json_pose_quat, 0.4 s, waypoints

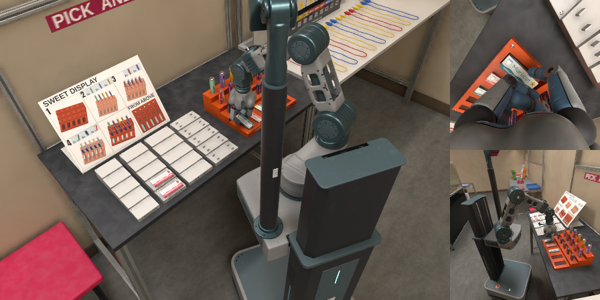R 467 55 899, 13 0 -99, 89 43 12, 0, tips 0 23 127, 21 0 159, 0 -18 94, -23 0 160. Base. Camera -615 425 1875, 68 -18 -71, -31 -95 -6
{"arm": {"position": [0.467, 0.055, 0.899], "rotation": [0.055, 0.532, 0.844, 0.034], "gripper": 0.000, "thumb": [0.000, 0.023, 0.127], "index": [0.021, 0.000, 0.159], "middle": [0.000, -0.018, 0.094], "ring": [-0.023, 0.000, 0.160]}, "base": [0.000, 0.000, 0.000]}

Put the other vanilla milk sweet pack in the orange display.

{"arm": {"position": [0.464, 0.054, 0.896], "rotation": [0.015, 0.529, 0.847, 0.051], "thumb": [0.000, 0.028, 0.121], "index": [0.005, 0.000, 0.152], "middle": [0.000, -0.023, 0.094], "ring": [-0.005, 0.000, 0.152]}}
